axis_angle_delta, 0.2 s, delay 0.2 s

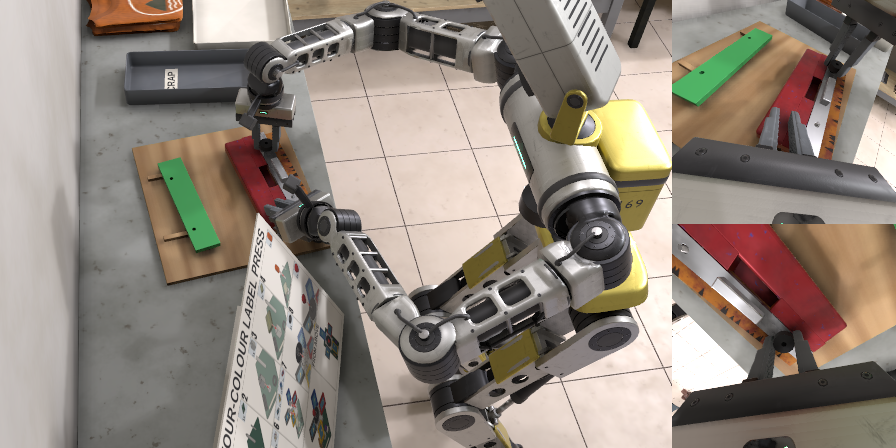R 516 -285 51, 0 0 -100, 97 -26 0, 26. L 515 -114 49, 46 -71 -53, -84 -54 0, 14. Base. Camera 616 981 1314, -13 -63 -77, -99 14 5

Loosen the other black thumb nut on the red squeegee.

right position: 0.1 0.0 0.0; rotation: 0.00 0.00 1.00 50.5; gripper: 1.8
left position: 0.0 0.2 -0.9; rotation: 0.82 0.55 0.16 1.3
base: 0.0 0.0 0.0
